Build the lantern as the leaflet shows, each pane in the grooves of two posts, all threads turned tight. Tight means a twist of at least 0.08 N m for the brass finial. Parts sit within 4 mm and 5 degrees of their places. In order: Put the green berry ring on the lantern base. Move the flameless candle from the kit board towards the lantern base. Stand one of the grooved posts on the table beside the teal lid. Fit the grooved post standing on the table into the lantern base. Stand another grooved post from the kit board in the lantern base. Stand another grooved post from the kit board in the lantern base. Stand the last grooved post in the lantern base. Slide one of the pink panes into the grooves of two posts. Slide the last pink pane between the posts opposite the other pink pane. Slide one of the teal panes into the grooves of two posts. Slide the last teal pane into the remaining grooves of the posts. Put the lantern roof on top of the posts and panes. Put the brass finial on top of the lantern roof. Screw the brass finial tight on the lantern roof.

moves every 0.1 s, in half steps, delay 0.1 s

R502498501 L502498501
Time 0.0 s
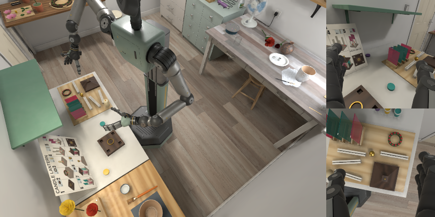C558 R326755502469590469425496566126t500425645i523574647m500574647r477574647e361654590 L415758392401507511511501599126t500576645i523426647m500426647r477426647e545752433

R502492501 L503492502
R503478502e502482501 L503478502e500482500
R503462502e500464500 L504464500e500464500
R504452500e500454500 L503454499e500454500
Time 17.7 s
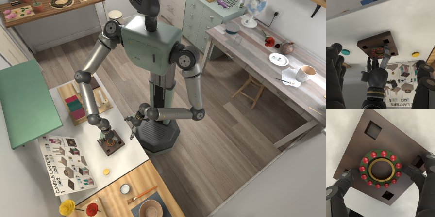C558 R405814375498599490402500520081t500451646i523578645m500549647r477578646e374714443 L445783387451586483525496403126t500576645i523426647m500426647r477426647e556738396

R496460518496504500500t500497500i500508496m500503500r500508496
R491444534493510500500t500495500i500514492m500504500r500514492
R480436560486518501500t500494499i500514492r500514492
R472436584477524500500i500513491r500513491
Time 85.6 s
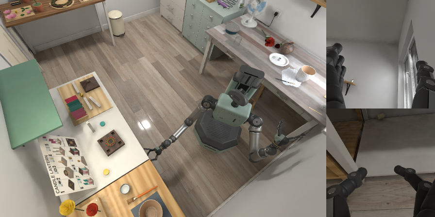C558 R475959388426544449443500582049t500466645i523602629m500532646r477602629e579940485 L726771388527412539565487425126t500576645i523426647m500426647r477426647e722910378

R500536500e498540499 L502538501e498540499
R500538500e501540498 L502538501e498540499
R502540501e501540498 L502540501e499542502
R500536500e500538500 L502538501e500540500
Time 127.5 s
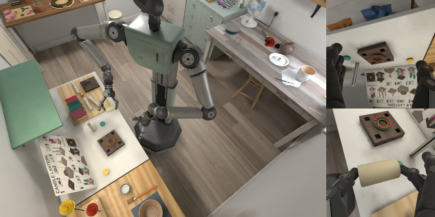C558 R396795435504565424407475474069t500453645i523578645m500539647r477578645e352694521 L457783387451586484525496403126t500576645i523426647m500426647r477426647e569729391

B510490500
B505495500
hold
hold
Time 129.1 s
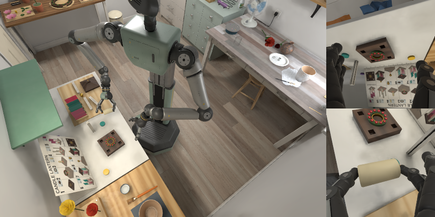C558 R393804434504565424407475474069t500453645i523578645m500539647r477578645e350700517 L453783386451586484525496403126t500576645i523426647m500426647r477426647e566729389

R506558506
R506554506500502500500
R504546505
R502536504
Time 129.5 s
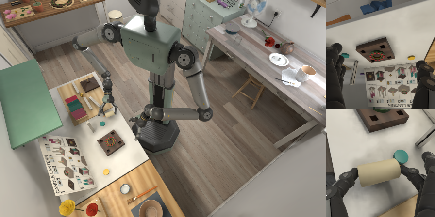C558 R394816435504564423406475475069t500453645i523578645m500539647r477578645e354709514 L453783386451586484525496403126t500576645i523426647m500426647r477426647e566729389

R501522503
R502512501
R502508501
hold
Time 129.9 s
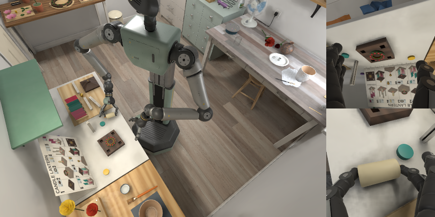C558 R394820435503564423406475475069t500453645i523578645m500539647r477578645e355712514 L453783386451586484525496403126t500576645i523426647m500426647r477426647e566729389

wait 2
Rt500507500m500490498
Rt500502500m500497500
Rt500499500m500501500
hold
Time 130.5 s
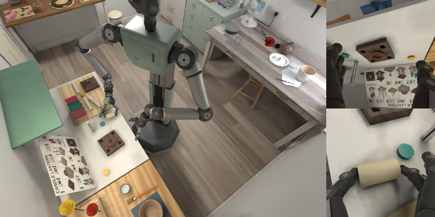C558 R394820435504564424406475475070t500453645i523578645m500540647r477578645e355712514 L453783386451586484525496403126t500576645i523426647m500426647r477426647e566729389

Rt500498500
Rm500501500
Rt500496501m500502500
Rt500487501i500508496m500509500r500508496
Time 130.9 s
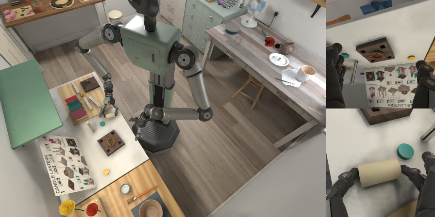C558 R394820435504564424406475475073t500452645i523578645m500543647r477578645e355712514 L453783386451586484525496403126t500576645i523426647m500426647r477426647e566729389

Rt500478500i500514492m500516500r500514492
R503502502t500476499i500519488m500516500r500514492
Rt500477497i500516489r500513491
Rt500479494i500511491r500512491
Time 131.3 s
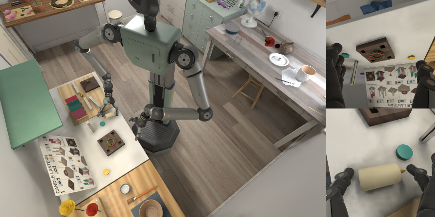C558 R393819435504564423406476475105t500436647i523595635m500558647r477593637e355711514 L453783386451586484525496403126t500576645i523426647m500426647r477426647e566729389

Ri500507495r500509493
Rr500506495
hold
Rt500495498i500501499
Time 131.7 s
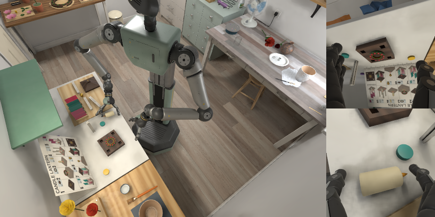C558 R393819435504564423406477476117t500426643i523602629m500560647r477602630e355711514 L453783386451586484525496403126t500576645i523426647m500426647r477426647e566729389

Rt500496499r500501499
Rt500497499
Rt500498500
Rt500499500
Rt500499500
Rt500499500
Rt500499500
Rt500499500
Rt500501500
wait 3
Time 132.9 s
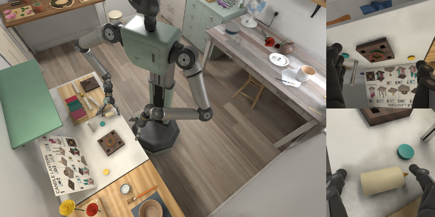C558 R394819435505564424406478475114t500428645i523603629m500560647r477602629e355711514 L453783386451586484525496403126t500576645i523426647m500426647r477426647e566729389

hold
Rt500501501
hold
Rt500502501
Rt500502501
hold
hold
Rt500502501
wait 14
Rt500501500
hold
hold
hold
hold
Rt500502501
hold
hold
hold
Rt500502501
hold
hold
hold
R500498500t500506501m500498500
R500486500t500509500m500494500e496494495
R500468500500498507500t500512500m500491500
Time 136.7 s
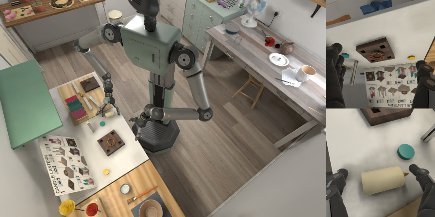C558 R394818435504565424406477475108t500433646i523603629m500558647r477602629e354710513 L453783386451586484525496403126t500576645i523426647m500426647r477426647e566729389

R499452502502494508500t500511499m500489499
R500450504511484513500t500509499m500489499
R497454505518472520500t500507500m500489500
R493464503526458527500t500507500m500489501
